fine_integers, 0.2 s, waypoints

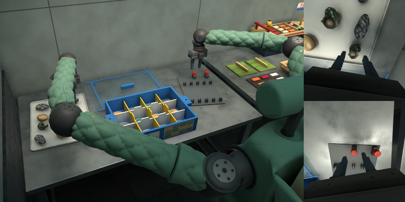R 882 -184 91, 0 0 -100, 0 -100 0, 44. L 900 579 62, 0 0 -100, 99 -13 0, 52. Base. Camera -316 689 929, 71 -34 -61, -41 -91 4
88184,-18420,9149,31399,17,22,4377,89955,57912,6214,-23550,-20750,3,5166,0,0,0

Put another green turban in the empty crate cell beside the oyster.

88184,-18435,9150,31401,18,16,4377,89834,57992,3518,-23544,-20750,23,4866,0,3,0
